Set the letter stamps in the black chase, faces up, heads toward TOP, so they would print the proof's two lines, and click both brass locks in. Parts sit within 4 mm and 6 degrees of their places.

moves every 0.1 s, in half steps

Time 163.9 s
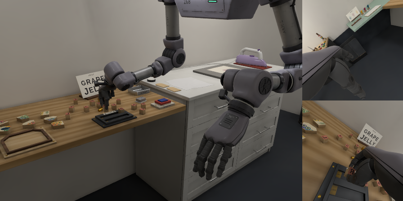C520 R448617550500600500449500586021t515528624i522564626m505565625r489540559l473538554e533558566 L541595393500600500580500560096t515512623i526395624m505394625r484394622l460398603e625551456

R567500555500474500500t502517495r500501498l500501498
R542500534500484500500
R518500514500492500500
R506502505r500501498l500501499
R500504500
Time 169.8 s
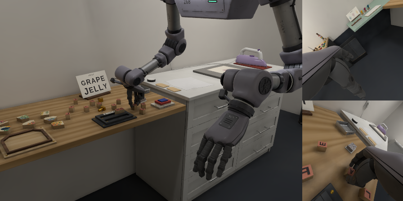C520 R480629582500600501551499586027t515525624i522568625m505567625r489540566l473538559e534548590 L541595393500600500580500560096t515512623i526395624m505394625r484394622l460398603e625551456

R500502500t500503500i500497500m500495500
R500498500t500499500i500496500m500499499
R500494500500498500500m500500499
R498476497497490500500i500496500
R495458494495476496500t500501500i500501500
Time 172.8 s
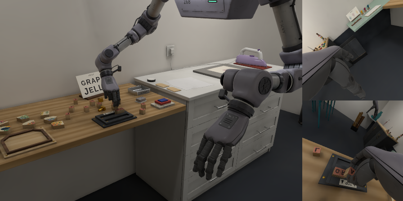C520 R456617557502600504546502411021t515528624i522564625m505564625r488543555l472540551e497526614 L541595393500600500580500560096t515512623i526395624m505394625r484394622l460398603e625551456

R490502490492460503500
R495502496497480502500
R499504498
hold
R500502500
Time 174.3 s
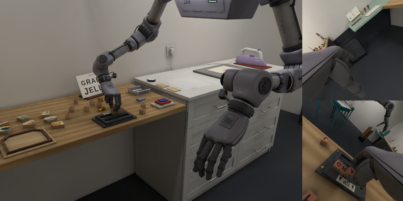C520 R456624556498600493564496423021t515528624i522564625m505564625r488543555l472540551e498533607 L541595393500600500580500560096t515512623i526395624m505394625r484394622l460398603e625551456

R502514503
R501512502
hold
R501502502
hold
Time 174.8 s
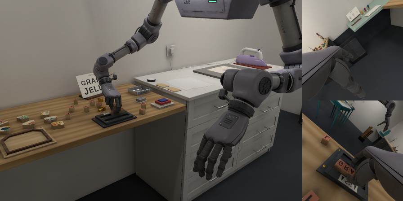C520 R456626556498600493564496423021t514528624i522564625m505564625r488543555l472540551e499535606 L541595393500600500580500560096t515512623i526395624m505394625r484394622l460398603e625551456

hold
hold
R500502500t502511498i500494498m500494498
R501504502t501504499i500498499m500498499
R501504502t500499500i500501500m500501500
hold
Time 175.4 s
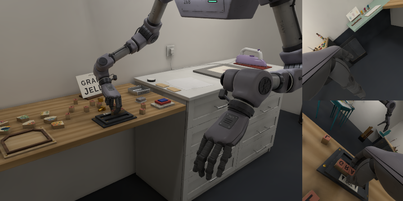C520 R456627556498600493564496423024t514526624i522565625m505565625r488543555l472540551e499536606 L541595393500600500580500560096t515512623i526395624m505394625r484394622l460398603e625551456

Ri500501500m500501500
R501498502t500499500i500501500m500501500
R504484502502500499500t500497500i500503500m500503500
R508470507502502499500t500494500i501506500m500506500r500499503l500499502
R523464521504510495500t500495500r500499505l501498505
R543466535509516491500t501498500m500504500r500499505l501497505
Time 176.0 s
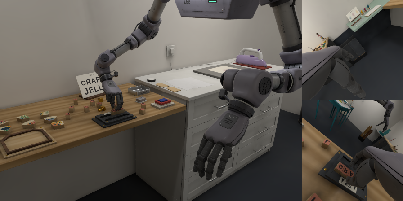C520 R458622558499600495562496421034t514521624i523571625m505570625r488543558l472539553e498529612 L541595393500600500580500560096t515512623i526395624m505394625r484394622l460398603e625551456

R565480552511524487500r500499505l500498506
R579494564513530483500r500499505
R587500572513532481500r500499504l500500503
R585504572510530480500r500498504
R578514567509528481500
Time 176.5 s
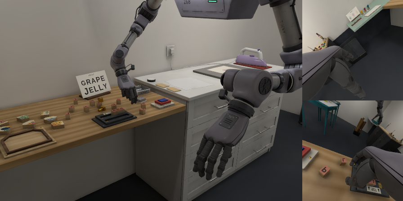C520 R480619576514599504539499408036t515521624i523572625m505572625r489541565l473537559e498508625 L541595393500600500580500560096t515512623i526395624m505394625r484394622l460398603e625551456

R571522560510526483500r500499501
R553520543506520488500
R533514528503512490500
R512510513
R504506502
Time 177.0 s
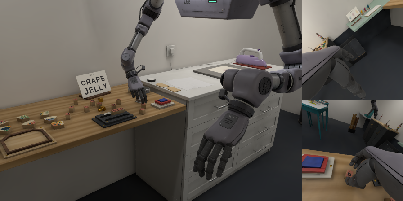C520 R492624586525597506524500403036t515521624i523572625m505572625r489540566l473537559e504507627 L541595393500600500580500560096t515512623i526395624m505394625r484394622l460398603e625551456

hold
hold
hold
R498514501t500502500i500497500m500497500
R498526501t500504500i500496500m500496500
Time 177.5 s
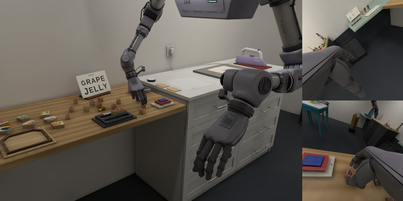C520 R492626586525597506524500403034t515522624i523571625m505571625r489540566l473537559e505509626 L541595393500600500580500560096t515512623i526395624m505394625r484394622l460398603e625551456

R500524497
R500516500t500503500i500496500m500496500
Rt500503500i500496500m500496500
R500502500i500496500m500496500
R499498498t500503500i500496500m500496500
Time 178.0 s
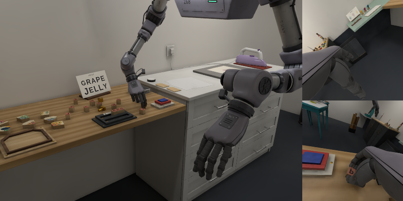C520 R492629586525597506524500403024t515526624i522565625m505565625r489540566l473537559e508514624 L541595393500600500580500560096t515512623i526395624m505394625r484394622l460398603e625551456

R498492497t500498500i500498500m500498500
R489474491500498500500t500505499m500498499
R476458480500494500500t501512497i500496498m500496498r500500497l500500498
R453444463500486500500t501518495i500494497m500494497
R432442444500480500500t501516496i499493498r500500497l500500497
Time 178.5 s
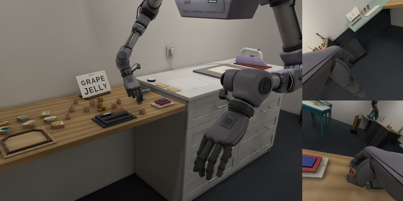C520 R485619580525597508532500405021t515528623i522564624m505564625r489540563l473538557e500507626 L541595393500600500580500560096t515512623i526395624m505394625r484394622l460398603e625551456

R418462431500476500500i499492498m500493497r500500497
R410484424500474500500r500500497l500500498
R413500425500474500500l500500498
R411502426500474500500r500501497l500500498
R412506428500476500500
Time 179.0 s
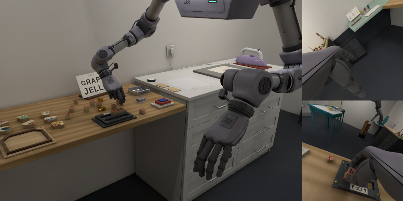C520 R461616561522597513553500415021t515528624i522564625m505564625r489540559l473538554e495528612 L541595393500600500580500560096t515512623i526395624m505394625r484394622l460398603e625551456

R423510435501478502500t502515496r500501497l500501498
R445510451501482502500
R469508471500490500500
R485506489r500501499l500501498
R496504498501498502500
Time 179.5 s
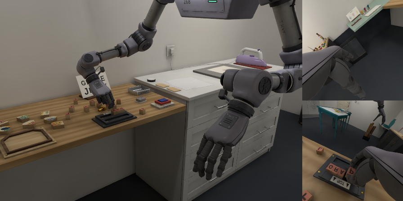C520 R450618551520597516562500421021t515528624i522564625m505564624r488542557l473539552e490543592 L541595393500600500580500560096t515512623i526395624m505394625r484394622l460398603e625551456

R501504502
hold
R500502500
hold
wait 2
R501512502
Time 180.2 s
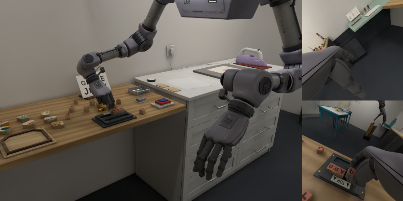C520 R450618552520597516562500422021t515528624i522564625m505564624r488542556l472539551e491543591 L541595393500600500580500560096t515512623i526395624m505394625r484394622l460398603e625551456

R504524502499498498500
R506524501
R503520500
R501516502
R501514502
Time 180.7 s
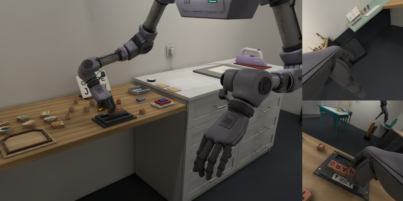C520 R451624552520597516563499422021t515528624i522564625m505564624r488542556l472539551e491546587 L541595393500600500580500560096t515512623i526395624m505394625r484394622l460398603e625551456

R503514500
R501512502
R501508502
hold
hold
hold
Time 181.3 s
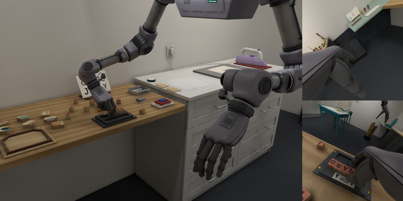C520 R451626552520597516563499422021t515528624i522564625m505564625r488542556l472539551e492547586 L541595393500600500580500560096t515512623i526395624m505394625r484394622l460398603e625551456

R501502502t501508498i500496499m500496499
R501504502t499500500i500499500m500499500
Rt500499500i500501500m500501500
R501502502
Rt501500500i500501500m500501500
R500498500t501499500i500501500m500501500
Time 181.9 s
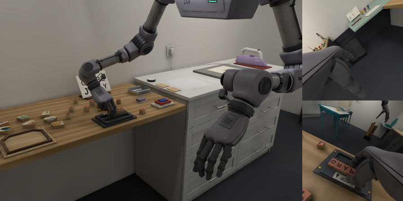C520 R451627552520597516563499422025t515526624i522566625m505566625r488542556l472539551e492547586 L541595393500600500580500560096t515512623i526395624m505394625r484394622l460398603e625551456

R500484500t500495500i500505500m500505500
R500470503
R492462513498500501500t500497500m500504500r500499502l500499502
R484466526495500504500i500502500m500502500r500499505l500499504
R470478554489502505500i500502500m500502500r500498506l500499505
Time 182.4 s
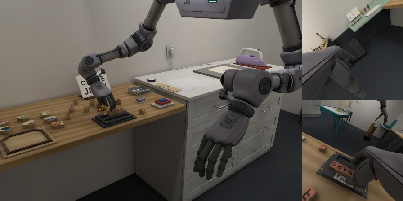C520 R450620555519597515563499422034t515522624i523571625m505571625r488541558l473538553e490542593 L541595393500600500580500560096t515512623i526395624m505394625r484394622l460398603e625551456

R459492577486502508500r500499506l500499505
R448500592483502510500r500499505l500499504
R446504599480502510500l500500503
R446512596481502511500r500500502l500500502
R451520585484500512500
